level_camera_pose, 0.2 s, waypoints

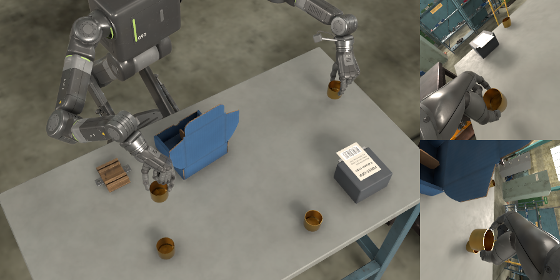R -169 1463 877, -4 86 -51, 100 0 -7, 33, tips 14 13 124, 15 76 125, 6 45 63, -10 43 56, -22 42 51. L 433 1552 1342, -11 99 -3, -28 0 96, 33, tips 15 -13 124, 15 -77 125, 7 -45 63, -10 -42 56, -22 -42 51. Base. Camera 1634, -1 81 58, 100 1 0
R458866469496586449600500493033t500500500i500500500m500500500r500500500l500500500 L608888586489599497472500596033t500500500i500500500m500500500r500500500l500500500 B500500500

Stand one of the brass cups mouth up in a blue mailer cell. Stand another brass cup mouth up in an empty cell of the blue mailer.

R457865470496586448600500493018t500515498i502484497m500499500l501499501 L608888586489599497472500596018t501484498i501515497l501500501 B504496514
